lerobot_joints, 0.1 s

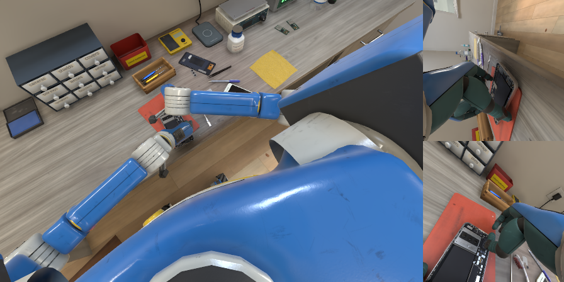R joints 22 31 -52 107 -1 -79 70, 511 -91 771, 6 -1 -100, 99 -13 6, 3, tips 17 33 106, 18 60 108, 6 43 74. L joints 20 27 -66 111 2 -45 -20, 417 -67 766, 64 0 -77, 0 100 0, 62, tips 15 6 125, 16 -99 126, 6 -43 75. Torso joints 636. Base. Head -30 69. Camera 101 -28 1400, 31 -18 -93, -49 -87 0
{"right_j1.pos": 22.4, "right_j2.pos": 30.7, "right_j3.pos": -51.9, "right_j4.pos": 107.4, "right_j5.pos": -1.2, "right_j6.pos": -79.1, "right_j7.pos": 69.6, "right_grip.pos": 3, "right_thumb_x.pos": 17.5, "right_thumb_y.pos": 33.5, "right_thumb_z.pos": 106.2, "right_index_x.pos": 18.3, "right_index_y.pos": 60.3, "right_index_z.pos": 107.8, "right_middle_x.pos": 6.2, "right_middle_y.pos": 43.4, "right_middle_z.pos": 74.3, "left_j1.pos": 19.7, "left_j2.pos": 27.4, "left_j3.pos": -66.2, "left_j4.pos": 111.0, "left_j5.pos": 1.9, "left_j6.pos": -45.4, "left_j7.pos": -19.9, "left_grip.pos": 65, "left_thumb_x.pos": 15.3, "left_thumb_y.pos": 5.9, "left_thumb_z.pos": 124.5, "left_index_x.pos": 15.6, "left_index_y.pos": -99.3, "left_index_z.pos": 125.8, "left_middle_x.pos": 6.3, "left_middle_y.pos": -43.5, "left_middle_z.pos": 74.7, "t1.pos": 635.8, "forward.pos": 0.0, "left.pos": 0.0, "turn_left.pos": 0.0, "pan.pos": -29.5, "tilt.pos": 68.8}

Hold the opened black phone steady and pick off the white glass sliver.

{"right_j1.pos": 22.4, "right_j2.pos": 30.7, "right_j3.pos": -51.9, "right_j4.pos": 107.4, "right_j5.pos": -1.2, "right_j6.pos": -79.2, "right_j7.pos": 69.6, "right_grip.pos": 4, "right_thumb_x.pos": 18.2, "right_thumb_y.pos": 33.6, "right_thumb_z.pos": 106.9, "right_index_x.pos": 18.4, "right_index_y.pos": 60.4, "right_index_z.pos": 108.1, "right_middle_x.pos": 6.1, "right_middle_y.pos": 43.3, "right_middle_z.pos": 74.1, "left_j1.pos": 19.7, "left_j2.pos": 27.4, "left_j3.pos": -66.2, "left_j4.pos": 111.0, "left_j5.pos": 2.0, "left_j6.pos": -45.4, "left_j7.pos": -19.9, "left_grip.pos": 57, "left_thumb_x.pos": 15.3, "left_thumb_y.pos": -2.7, "left_thumb_z.pos": 126.0, "left_index_x.pos": 15.6, "left_index_y.pos": -93.8, "left_index_z.pos": 127.3, "left_middle_x.pos": 6.3, "left_middle_y.pos": -43.5, "left_middle_z.pos": 72.2, "t1.pos": 635.7, "forward.pos": 0.0, "left.pos": 0.0, "turn_left.pos": 0.0, "pan.pos": -29.5, "tilt.pos": 68.8}
